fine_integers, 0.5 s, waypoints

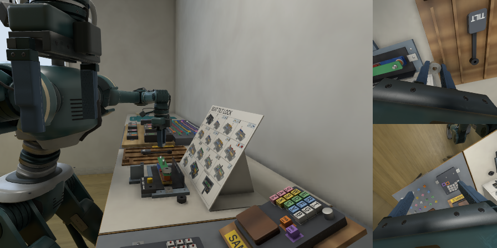R 334 -448 298, 0 0 -100, 0 100 0, 110. L 316 270 93, 1 0 -100, 19 98 1, 27. Base. Camera 518 -736 332, -9 99 -15, 100 9 1
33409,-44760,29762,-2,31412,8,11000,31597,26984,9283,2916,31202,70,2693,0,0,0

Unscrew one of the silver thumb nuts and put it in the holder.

33418,-44767,29749,-3,31413,0,11000,30638,31916,6283,15432,27409,216,0,-3,-5,3
